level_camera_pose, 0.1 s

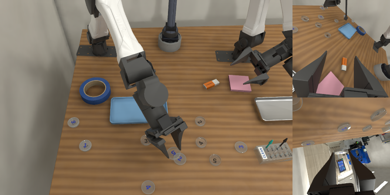R 74 628 307, 50 59 -64, 84 -13 53, 38. L 316 586 572, -86 42 -31, -45 -31 84, 75. Camera 702, 0 78 62, 100 0 0
R519657327550559436584487553038 L579647393414542469455469584075

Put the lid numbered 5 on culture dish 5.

R529659327552561440582484555036
